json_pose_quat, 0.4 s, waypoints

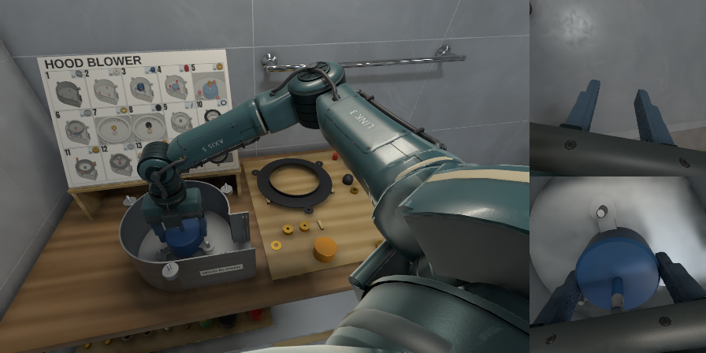R 484 -127 849, 1 0 -100, -49 -87 0, 83. L -144 375 396, -42 -9 -90, -75 59 29, 41. Base. Head -40 40. Camera 95 -54 1314, 59 -49 -64, -64 -77 0
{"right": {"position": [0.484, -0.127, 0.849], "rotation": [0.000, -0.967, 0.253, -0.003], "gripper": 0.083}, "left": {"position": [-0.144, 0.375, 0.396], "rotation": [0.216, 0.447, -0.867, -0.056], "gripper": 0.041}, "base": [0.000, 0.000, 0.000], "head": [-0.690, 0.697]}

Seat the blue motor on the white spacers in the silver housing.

{"right": {"position": [0.484, -0.127, 0.850], "rotation": [0.003, -0.968, 0.250, -0.007], "gripper": 0.096}, "left": {"rotation": [0.216, 0.445, -0.867, -0.056]}, "base": [-0.001, 0.000, -0.001]}
